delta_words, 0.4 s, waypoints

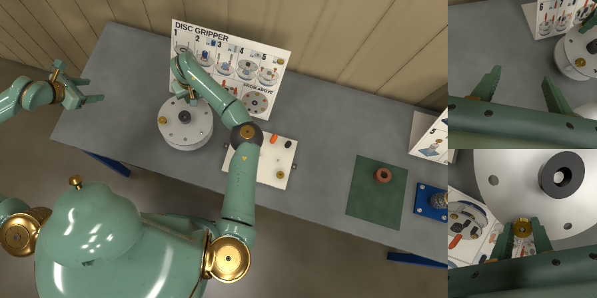R -105 1016 487, 1 100 -1, -89 0 -45, 28. L -414 898 457, 47 76 45, 69 0 -73, 66. Base. Camera 2007, 1 96 28, 100 -1 0

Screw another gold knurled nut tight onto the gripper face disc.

R left 1 up 1 away 1 cw 2 close 8 L right 0 B500500500
